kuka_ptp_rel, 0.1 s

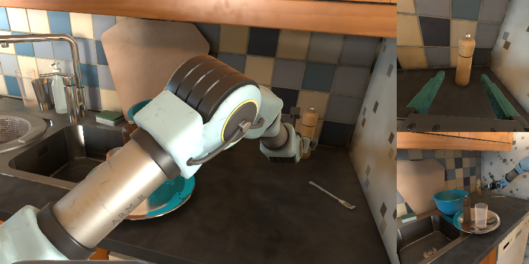R joints 86 51 16 79 146 23 14, 426 -950 113, 49 -82 -28, -86 -52 1, 80. Torso joints 630. Camera -104 -271 504, 77 -46 -44, -49 -87 5

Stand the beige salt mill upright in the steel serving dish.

PTP_REL {A1 -3.00, A2 1.50, A3 -3.19, A4 -3.01, A5 4.59, A6 -0.28, A7 -1.50}
